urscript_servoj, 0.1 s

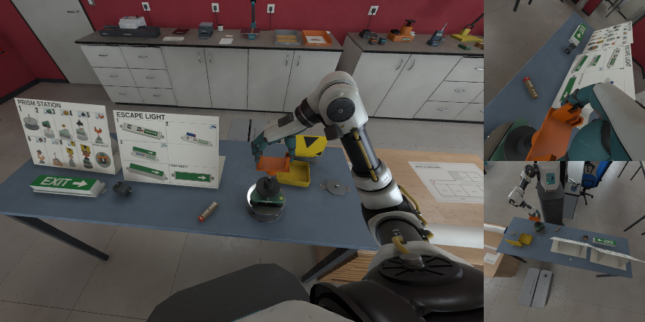R joints 27 43 131 86 -105 -16, 386 -223 283, 1 0 -100, 37 93 0, 80, tips 14 0 126, 23 96 127, 6 93 125, -10 43 56, -22 42 51. Torso joints 433. Base. Camera 67 -27 674, 63 -20 -75, -30 -96 0
servoj([0.4649, 0.7558, 2.2938, 1.5051, -1.8307, -0.2732])
rq_move(43)
set_thumb([0.014, 0.000, 0.126])
set_index([0.023, 0.096, 0.127])
set_middle([0.006, 0.093, 0.125])
set_ring([-0.010, 0.043, 0.056])
set_little([-0.022, 0.042, 0.051])
set_torso([0.433])
set_base([0.000, 0.000, 0.0000])

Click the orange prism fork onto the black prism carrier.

servoj([0.4109, 0.7425, 2.2954, 1.4645, -1.8028, -0.3078])
rq_move(83)
set_thumb([0.016, 0.039, 0.125])
set_index([0.023, 0.079, 0.128])
set_middle([0.006, 0.070, 0.122])
set_ring([-0.010, 0.042, 0.056])
set_base([0.000, 0.000, 0.0003])
